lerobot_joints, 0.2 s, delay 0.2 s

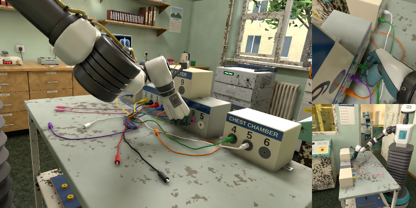R joints -5 52 90 25 -76 153, 390 -614 835, 62 -4 -78, -60 -66 -44, 2, tips 17 35 106, 18 58 108, 7 45 63, -10 43 55, -22 42 50. Torso joints 373. Base. Camera -377 -561 1109, 96 5 -27, 7 -99 8
{"j1.pos": -5.2, "j2.pos": 51.5, "j3.pos": 89.6, "j4.pos": 24.8, "j5.pos": -76.2, "j6.pos": 152.6, "grip.pos": 2, "thumb_x.pos": 16.9, "thumb_y.pos": 34.8, "thumb_z.pos": 106.3, "index_x.pos": 18.3, "index_y.pos": 57.7, "index_z.pos": 108.0, "middle_x.pos": 6.6, "middle_y.pos": 45.0, "middle_z.pos": 62.7, "ring_x.pos": -9.8, "ring_y.pos": 43.3, "ring_z.pos": 55.4, "little_x.pos": -21.8, "little_y.pos": 41.5, "little_z.pos": 50.5, "t1.pos": 372.8, "forward.pos": 0.0, "left.pos": 0.0, "turn_left.pos": 0.0}

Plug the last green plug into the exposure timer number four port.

{"j1.pos": 2.5, "j2.pos": 48.2, "j3.pos": 84.9, "j4.pos": 23.9, "j5.pos": -83.7, "j6.pos": 152.6, "grip.pos": 0, "thumb_x.pos": 20.9, "thumb_y.pos": 57.8, "thumb_z.pos": 91.3, "index_x.pos": 24.3, "index_y.pos": 35.7, "index_z.pos": 90.0, "middle_x.pos": 6.6, "middle_y.pos": 45.6, "middle_z.pos": 62.0, "ring_x.pos": -9.9, "ring_y.pos": 43.5, "ring_z.pos": 55.1, "little_x.pos": -21.6, "little_y.pos": 42.1, "little_z.pos": 50.1, "t1.pos": 372.9, "forward.pos": 0.0, "left.pos": -0.1, "turn_left.pos": 0.0}
